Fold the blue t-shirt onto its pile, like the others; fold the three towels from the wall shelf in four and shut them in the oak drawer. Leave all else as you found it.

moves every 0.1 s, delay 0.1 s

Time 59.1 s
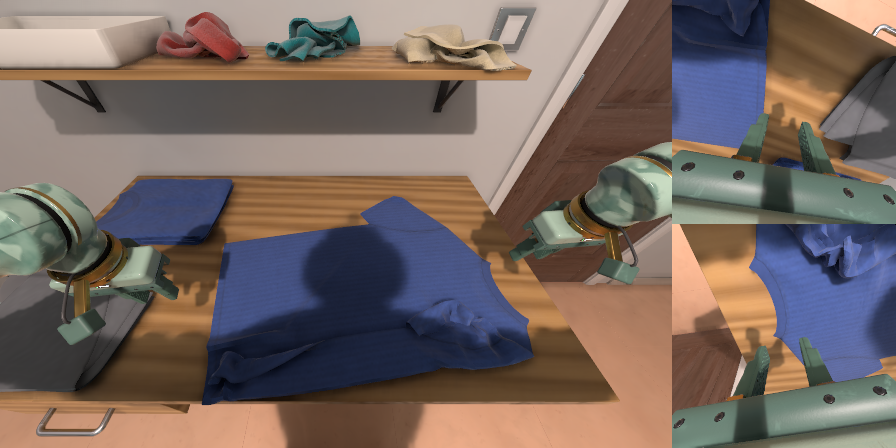C544 R593596323498597525400500490038e635540250 L423596303497598520401500486038e366553251 E500545

Re502508501 Le499509506
R500499499e501505501 Le499509505
Re501503501 Le499508505
Re501502501 Le500509505
Re500502501 Le500508506
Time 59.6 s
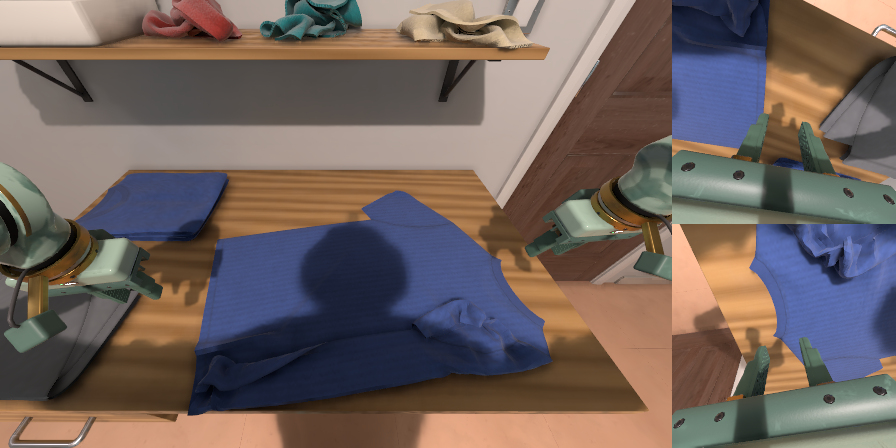C544 R593587318498597525400500490038e636535245 L423587299497598520401500486038e366548249 E500545

Re500501501 Le500507506
R500500500
Re500501500 L499500500e500506503
R500500499 Le500507504
Re499501500 L500501500
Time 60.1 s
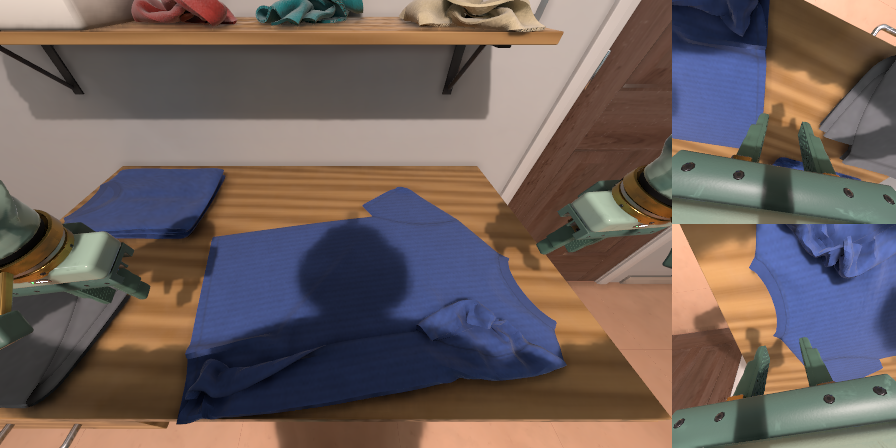C544 R593581315498597525400500490038e636529243 L423581296498598520401500486038e365546248 E500545

hold
R500499499 L500500499
hold
hold
hold
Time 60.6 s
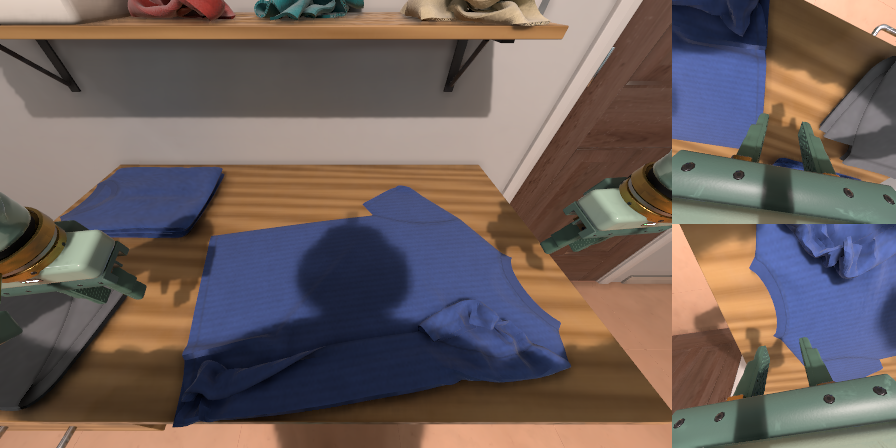C544 R593580315498597525400500490038e636528242 L423580295498598520401500486038e365546248 E500545

hold
R496500507500508503500 L501501505499504501500
R493501516500515506500e497499514 L502502511499509502500
R492502520500518508500e497502515 L502503515499511502500
R492502519501518508500 L502503514499511501500
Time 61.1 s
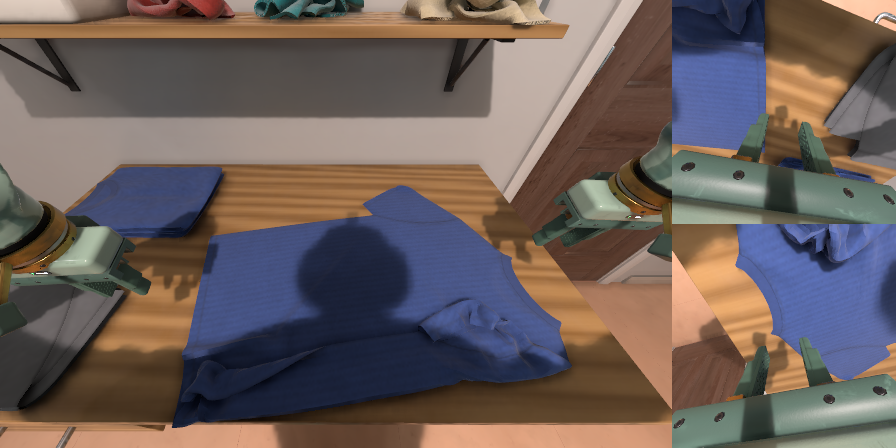C544 R591580319496597525400495505038e635527245 L424580298497598519400498495038e366547250 E500545

R492500518501518507500 L502501513500511501500
R492500517501517507500 L502502513500511501500
R493501518501517507500 L502503514499510502500
R493502519501518508500 L502502514499510502500
R492501519501518508500 L502502514500511501500
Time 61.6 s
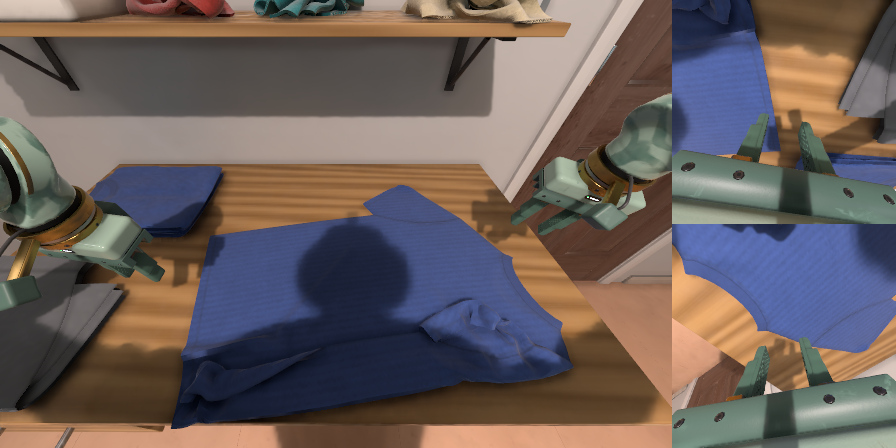C544 R587580329492596528409481538038e632526252 L425582306498598518401496515038e369551256 E500545

R492500518500518507500 L501502513500511501500
R493500518500517507500 L502502513499510502500
R493501519501517507500 L502502514499510502500
R493501519501518507500 L502502514500511501500
R492500518501518507500 L502502513500511501500
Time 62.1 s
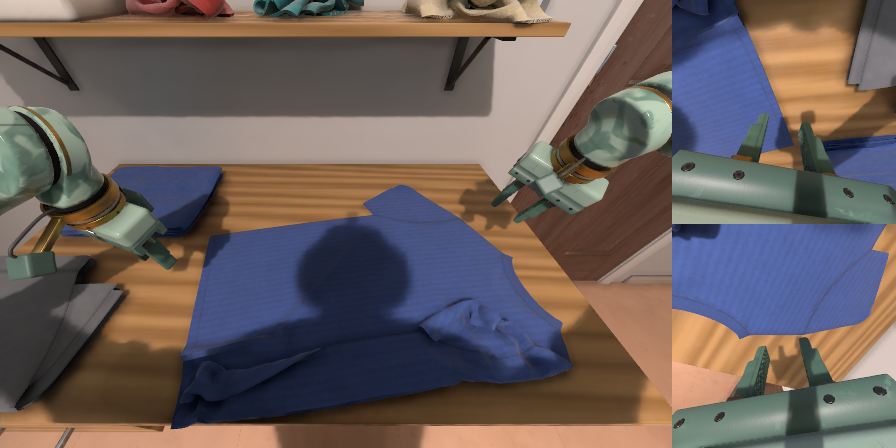C544 R583581340489594532430470565038e628525260 L426583313499599516406494535038e373554262 E500545

R492500518501517507500 L502502513500510502500
R493501519501518507500 L502502513499511502500
R493502518501518507500 L502502513499511501500
R492501518501517508500e491500513 L502503513500510501500
R492504517500516508500e491499512 L502505513499510501500
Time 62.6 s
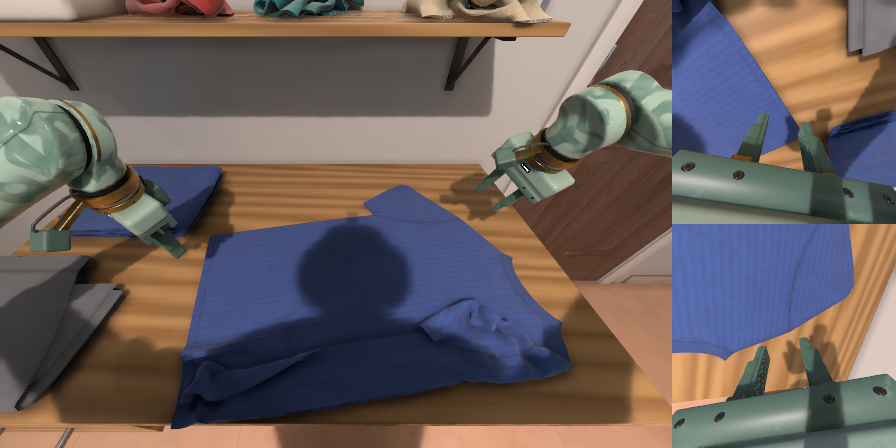C544 R579582350489593536461462584038e624526268 L427584321500599515416492553038e377558268 E500545

R492507516498516509500e490503514 L501507512499510501500
R491508516498515510500 L501509512499510501500e507506507
R491508516498515510500 L501509512498510501497
R491508516498515509500 L501508512498510501500
R491508517498515509500 L501508511498510501500
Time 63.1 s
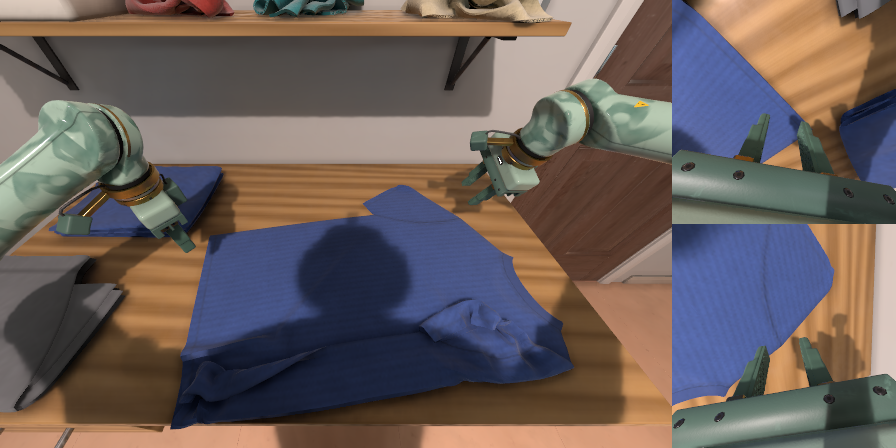C544 R574586359483592537494462592038e619528275 L427588328501599511428493569035e381561272 E500545

R491509517498515510500 L501508511499510501500
R491509516498515510500 L501508511499510500500
R491508516498515509500 L501508512498510500500e508502507
R491507516497515509500 L501509512498509501500
R491508516498515510500 L501508512499510501500
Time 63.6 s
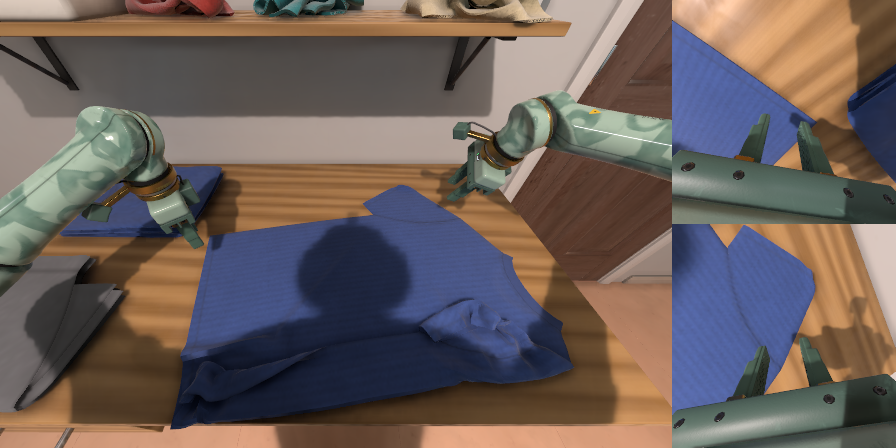C544 R569591369478590538527469591038e613533282 L428593334501600507442495581035e386565276 E500545

R491509516498515510500 L501509511499510501500
R491508516498515510500 L501508511498510501500e510503508
R491508517498515509500 L501508512498510501500e509499508
R492509517498515509500 L501508512499510501500
R491508517498516510500 L501508512499510501500
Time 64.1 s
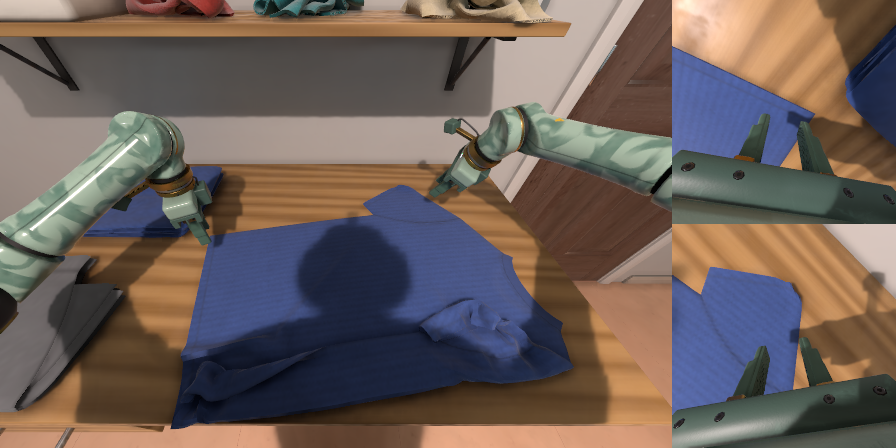C544 R564596378473588540557481580038e606538288 L428599341500600503459498591035e392566281 E500545

R491508516498516510500 L501508511498510501500
R492510515498515509500 L501510511498510500500
R495520509498513509500 L501518507500511500500
R499528503498510509500 L500524501501511500500
R500520500499506506500 L500517499500507500500
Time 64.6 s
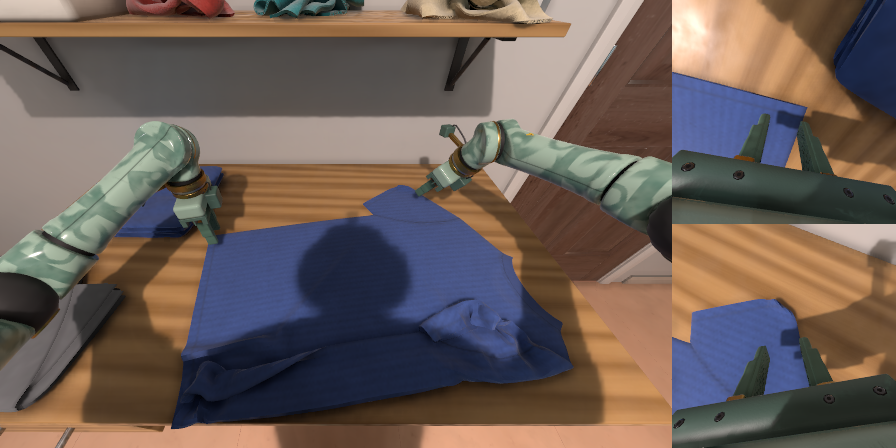C544 R560605385469584544579497562038e598545293 L429607346500600500478500598035e399570284 E500545

R500506500 L500505499
hold
hold
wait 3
R500498499
hold
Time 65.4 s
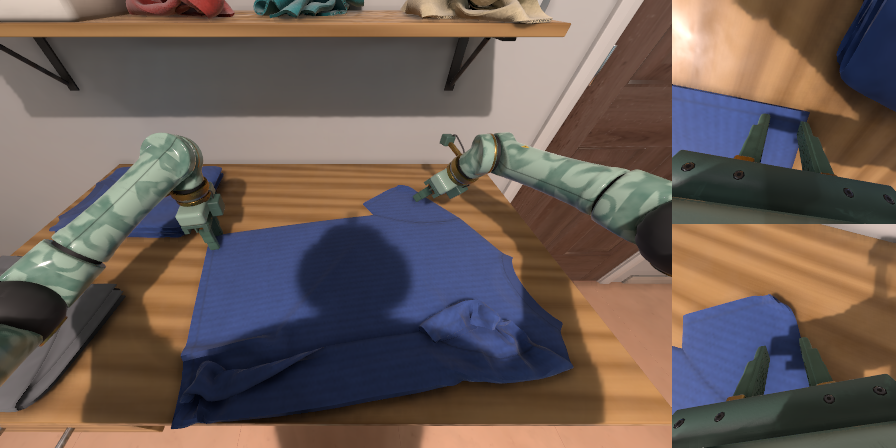C544 R560608386468584545581500559038e598548293 L429609346500600500482500598035e400574283 E500545

hold
R500499499
hold
R500501499 L501500499
R498503498 L501503500
R497505497 L502505500
R496506497 L502505500
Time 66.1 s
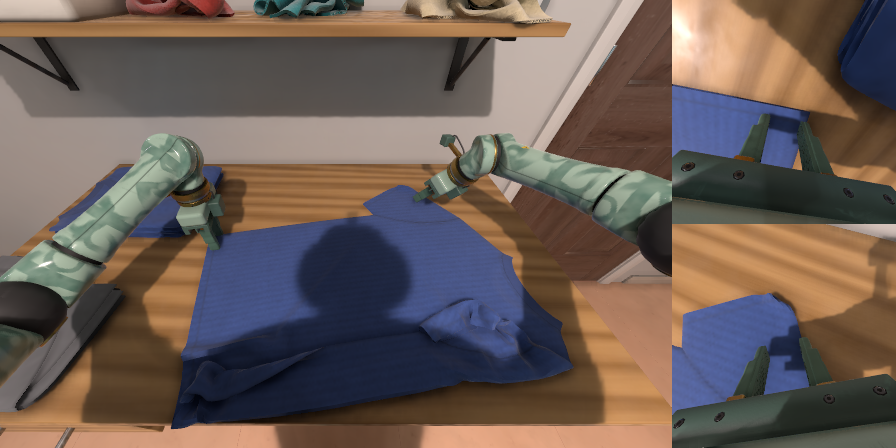C544 R560609385468584545581500559038e598549292 L429610346500600500482500598035e400574283 E500545

R497505498 L501504500
hold
R500501500500500500497
hold
hold
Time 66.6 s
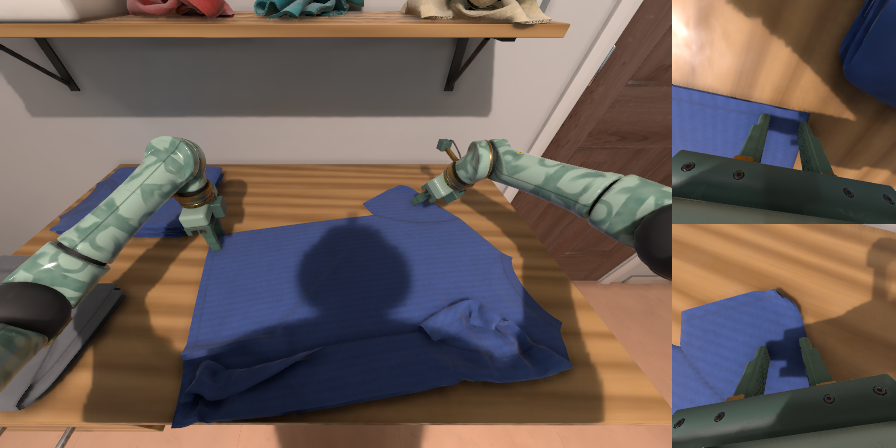C544 R559611385468583545581499559037e598550293 L429611347500600500482500598035e401575283 E500545

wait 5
R500501501
hold
hold
hold
hold
R500501500
R500502500500500500491 L500502500501500500490
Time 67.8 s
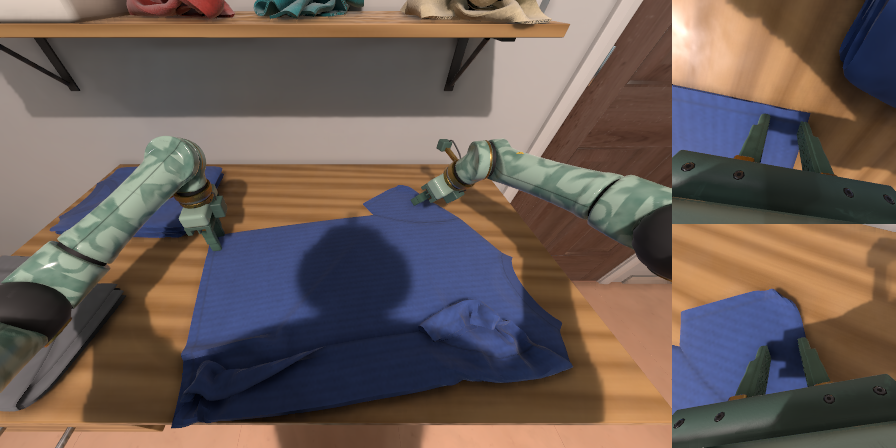C544 R559611385468583545581500559035e598550293 L429611347500600500482500598035e401575283 E500545

L500502500501500500490
R500502500499500500490 L500502501500500500494
L500502502
R500501500500500500490 L499502502500500500492
R500501500500500500490 L499502502
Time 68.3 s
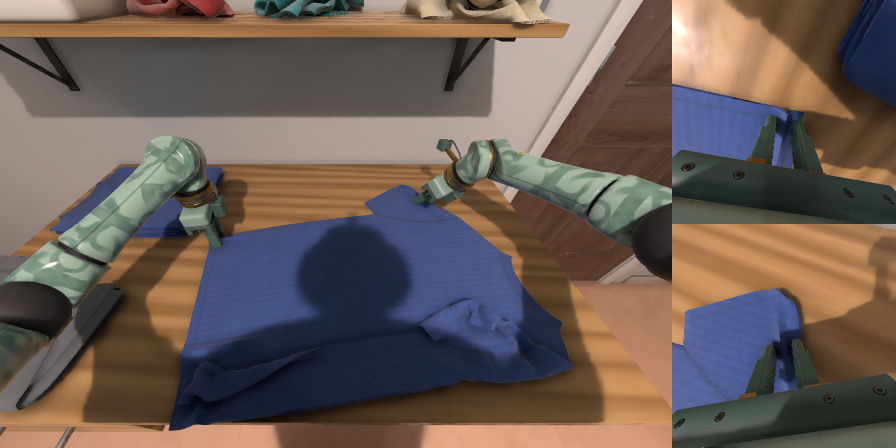C544 R559611385467584544581500559021e598550293 L430611347500600500482500598020e401575283 E500545

R500502500500500500496 L499502502500500500496
L499502502
R500502500500500499495 L500502502500500500495
L500503502
hold
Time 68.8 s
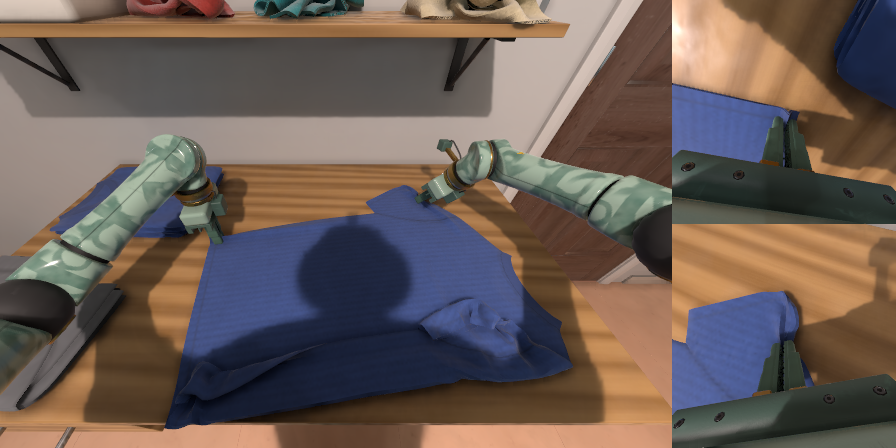C544 R559611385467583544581500559003e598550293 L429611348500600500482500598004e402574284 E500545

L499502501
hold
hold
hold
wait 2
R501493493500501500500 L500498497502501501500
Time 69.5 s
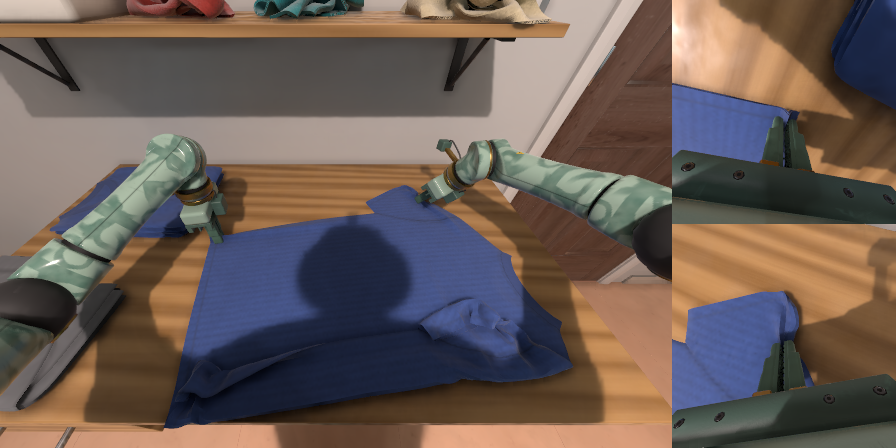C544 R559611385468584544581500559003e598550293 L429611349500600500482500598004e402574284 E500545

R502485485500502500500 L500494495503502501500
R503480480501503501500 L501491493503502500500
R503479480501503501500 L501490492503502500500
R503480481500503501500 L501490493503502501500
R502481481500503500500 L500490493503502501500e494501495
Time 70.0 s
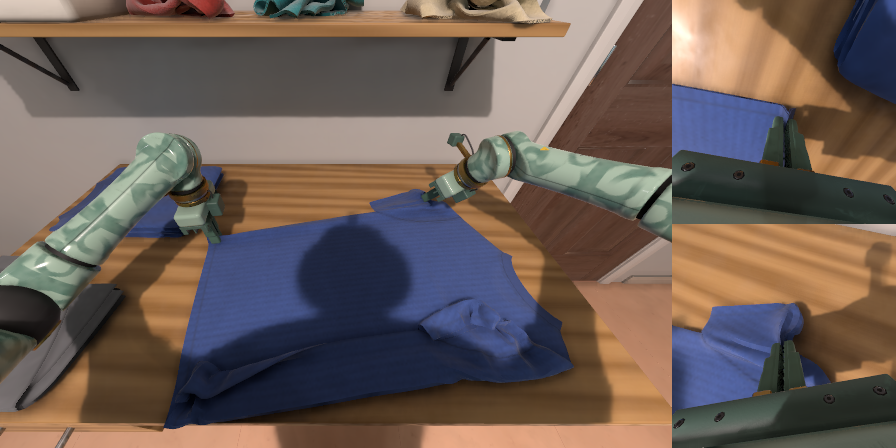C544 R560603376469583547583500555003e607545287 L430607346499600505486495599004e399574282 E500545

R502480481500503500500 L500490493503502500500
R503480481500503500500 L500491492503502500500
R503483481500503501500 L501492492504501501500
R503487480500503501500 L502494490505500501500
R503488480501504500500e512491487 L501495489505500500500
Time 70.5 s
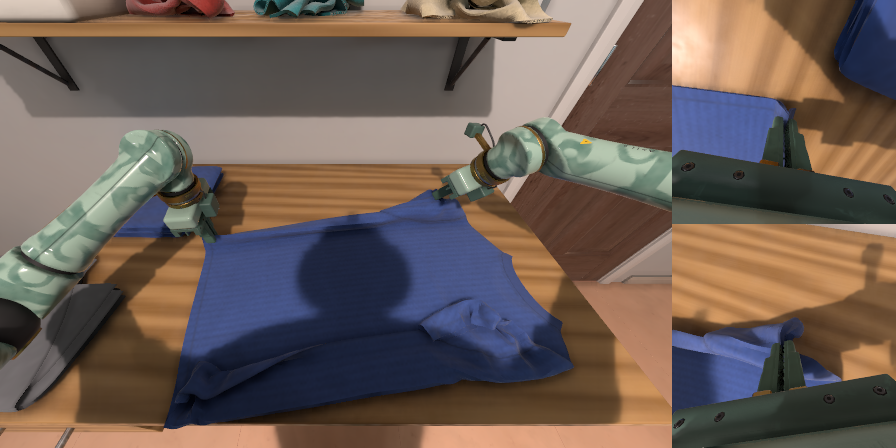C544 R562593366471582549587500550003e616539279 L430602342498599512489488599004e395574279 E500545

R503488480501504500500e512491486 L500495489505500500500
R503487480500504500500e511492486 L501495489505500501500
R503488480500504500500 L502495489505500501500
R503488480500504500500 L501495489505500500500
R503488480500504500500 L501495489505500500500
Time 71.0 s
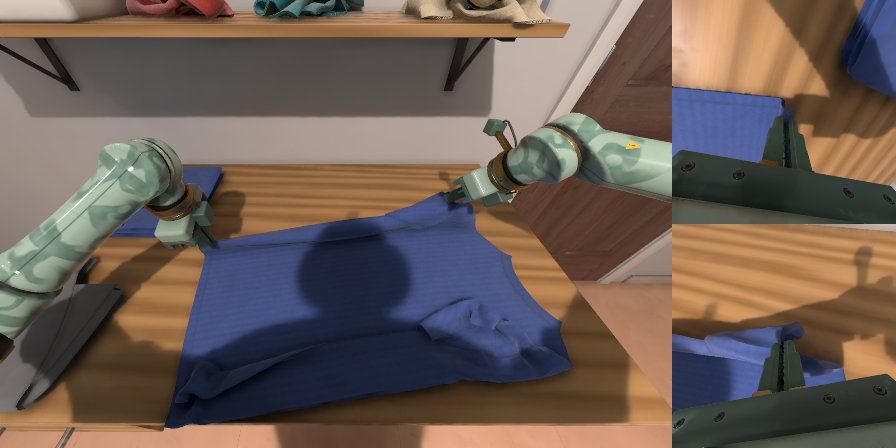C544 R563587355475582552590500543003e623535272 L431600336497598522489478597004e390575274 E500545

R503488479500504500500 L501495489505500501500
R503490479500504501500 L501495489505500501500
R503499481500504501500 L501499490506500500500
R503509483500504500500 L501504490506500500500
R502514483500505500500 L501507491506500501500
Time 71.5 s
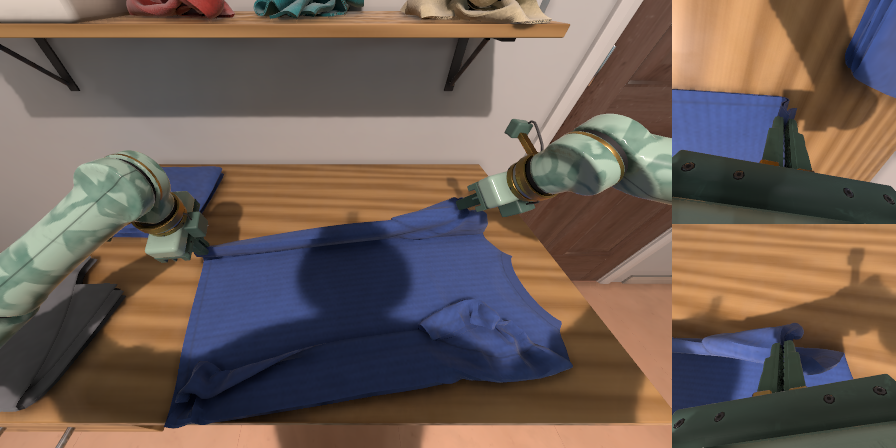C544 R565583345478581554593500536003e628534264 L431599330496595532489468594004e385576268 E500545

R502515483500505500500 L501506491506500501500
R503515483500505499500 L501506490506500501500
R503515483500505500500 L501506490506500501500e498512486
R503514483500505500500 L500506491506500501500
R503515483499505500500 L501506491505500501500
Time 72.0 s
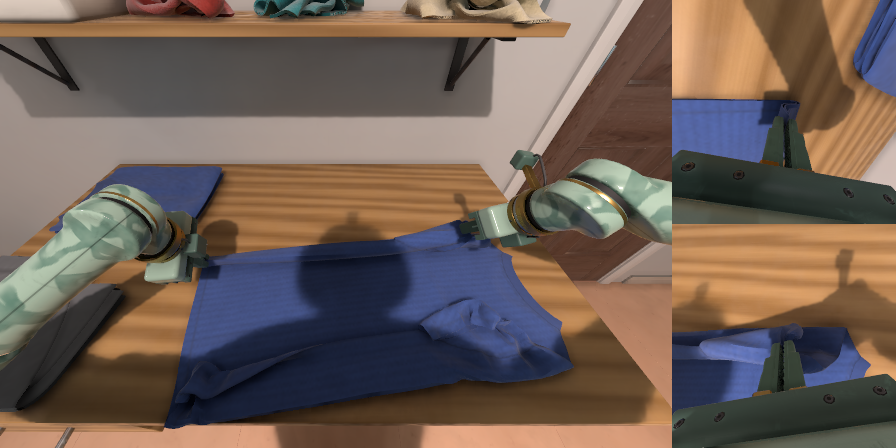C544 R566591335484581556596500528003e631537259 L432602325495590542490457590004e384581260 E500545

R503517482499506500500 L501507490506500501500
R503520481499507500500e502504495 L501509490507500501500
R503521482499507499500e503504496 L501510490507500500500
R503520483499506499500e501505498 L501509491506500500500
R502513489 L501506495
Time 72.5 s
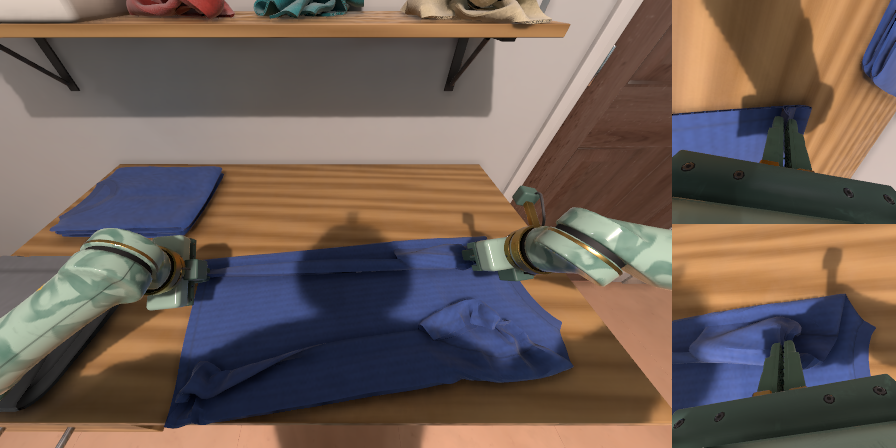C544 R568602326491582556599500516003e632540256 L432607320494585553490447584004e382585251 E500545

hold
R501500499499501500500 L500500499501500500500
hold
R500499500500500500500
hold
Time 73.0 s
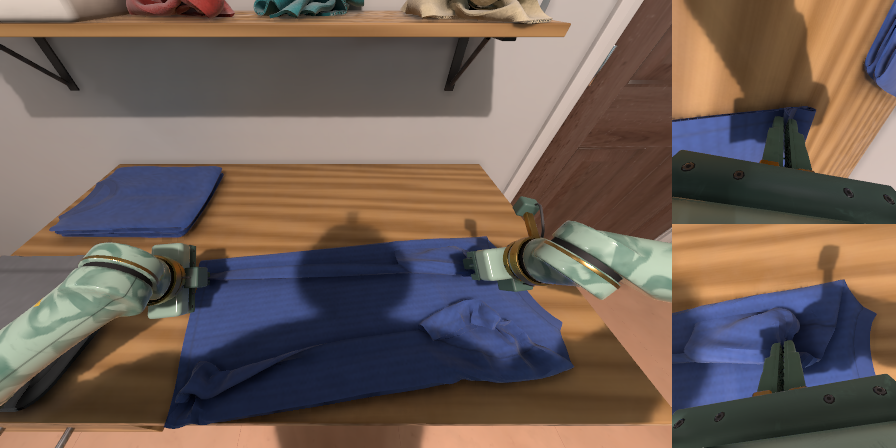C544 R569604324492583556599500514003e632541256 L432608319494583555490445583004e381586248 E500545

hold
hold
R500500499 L499500500
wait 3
L500500500
R500501498
R500504495 L500501499
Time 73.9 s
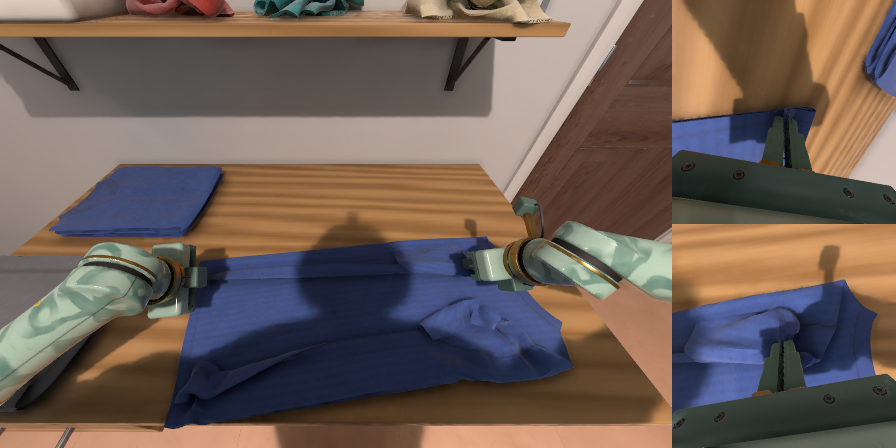C544 R568604324492583556599500514003e632541255 L432608320494583555490445583004e381586248 E500545

R501507494499500500500 L500502498
R501508493 L500502498
R501506495498500500510 L500501498499500500510
R501503497 L500500497497500500507
R500501498499500499518 L501501496496500500509
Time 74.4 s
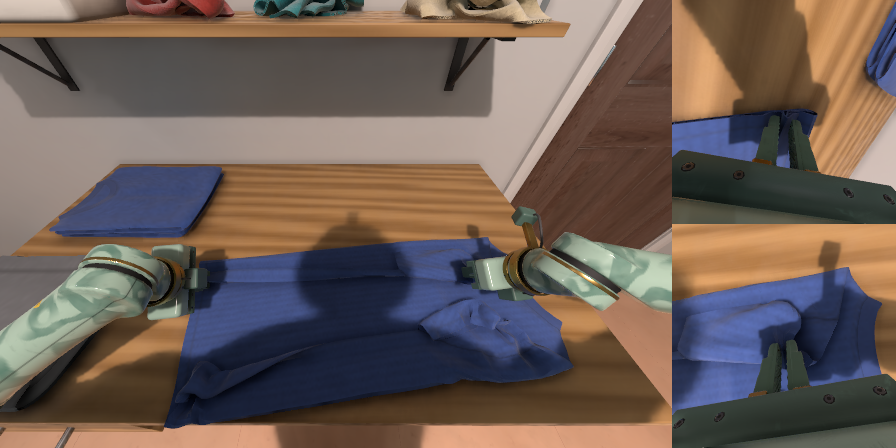C544 R569607321492584554599500515013e633542255 L432608319494584554490445583013e381586248 E500545

R500500498499500499500 L500500496496500500500
R499499499499500500513 L501501494496500499512
R500500499498500500500 L500501495496500499500
R502494500497501499500 L500499495495502500500
R507484502496501499500 L501491495494505502500
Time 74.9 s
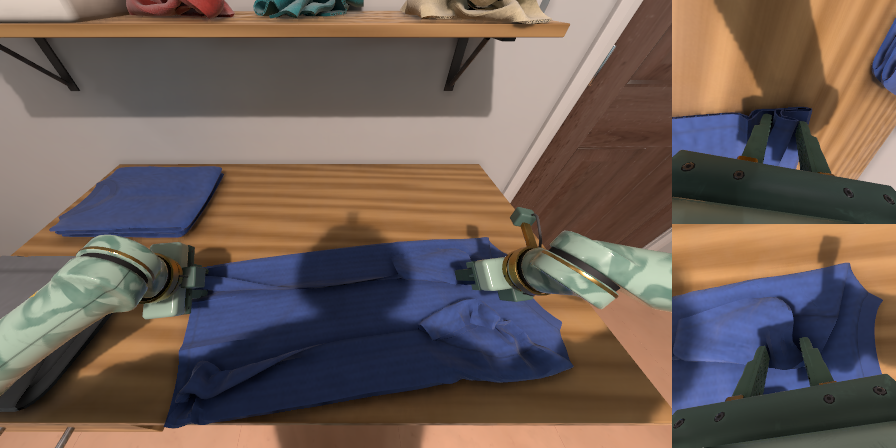C544 R569608320492585551599500514040e633542255 L432608317494587548490451587031e381585250 E500545

R510476503494501499503 L501485495493507503500
R511474503493501499500 L500482495493508503500
R511474503493502499500 L500482496493508503500
R511475503494502499500 L500482496493508503500
R509480502495501500500 L500486496494506502500
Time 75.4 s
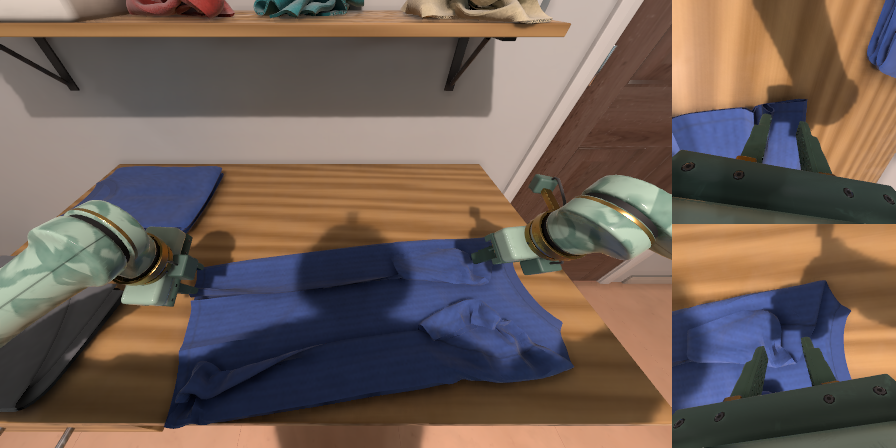C544 R574595322495591542599500512043e633537254 L433599314495592538505462593032e379577257 E500545

L500493497
L500498499499501500500
L500499500
hold
B500498500
